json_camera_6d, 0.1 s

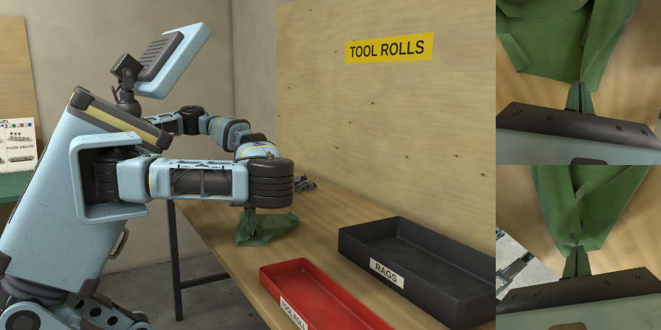R 8 182 1156, 3 97 25, 100 -2 -4, 2. L 23 132 1365, 2 97 23, -100 1 4, 2. Base. Camera 501, -2 -97 -24
{"right": {"position": [0.008, 0.182, 1.156], "rotation": [0.035, -0.251, 0.967, 0.999, -0.018, -0.041], "gripper": 0.002}, "left": {"position": [0.023, 0.132, 1.365], "rotation": [-0.037, 0.233, -0.972, -0.999, 0.008, 0.040], "gripper": 0.002}, "base": [0.000, 0.000, 0.000]}

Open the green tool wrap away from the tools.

{"right": {"position": [0.004, 0.177, 1.158], "rotation": [0.035, -0.249, 0.968, 0.999, -0.018, -0.041], "gripper": 0.000}, "left": {"position": [0.020, 0.127, 1.367], "rotation": [-0.036, 0.234, -0.972, -0.999, 0.009, 0.039], "gripper": 0.000}, "base": [0.000, 0.000, 0.000]}
